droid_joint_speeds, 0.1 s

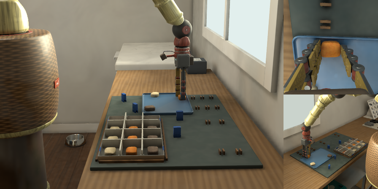R joints -22 55 31 57 -1 35 15, 678 256 42, 1 0 -100, 12 -99 0, 40. Torso joints 423. Camera 583 -1283 487, -5 96 -28, 100 5 -2

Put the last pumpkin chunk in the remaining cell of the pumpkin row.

[0.03, -0.35, 0.05, 0.26, 0.00, 0.04, 0.02, 0.71, 0.000]
